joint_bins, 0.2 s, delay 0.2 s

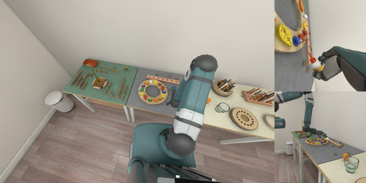R joints 17 56 132 -77 -45, 528 -160 101, 44 -58 -69, 90 31 31, 26, tips 15 24 125, 24 65 125, 6 66 126. Torso joints 715. Base. Camera 9 178 873, 53 4 -85, 7 -100 0

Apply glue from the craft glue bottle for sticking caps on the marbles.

136 129 130 125 153 30 128 128 128 128 128 128 128 128 128 128 128 128 128
